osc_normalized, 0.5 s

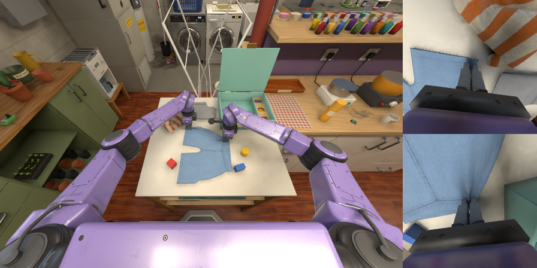R 532 -134 16, 1 0 -100, 100 -7 1, 8. L 619 71 15, 0 0 -100, 100 -7 0, 7. Base. Head 0 55. Camera 121 0 651, 57 0 -82, 0 -100 0

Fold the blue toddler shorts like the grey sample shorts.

[0.004, 0.009, 0.019, 0.005, -0.015, 0.002, 0.89, -0.004, -0.006, 0.009, -0.003, -0.007, -0.001, 0.83, 0.000, 0.000, 0.000, 0.000, 0.000]
